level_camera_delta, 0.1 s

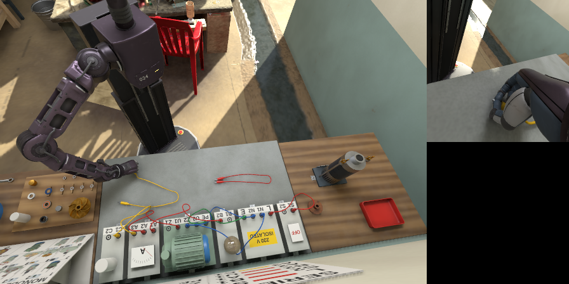R -377 1026 365, -9 99 11, 79 0 61, 0, tips 15 34 90, 16 45 92, 6 37 57, -8 34 51, -18 34 46. Base. Camera 1026, 3 89 46, 100 -3 0

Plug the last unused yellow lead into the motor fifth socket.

R500501501500500500500t502512493i502490493m500500500r500500499l500500500
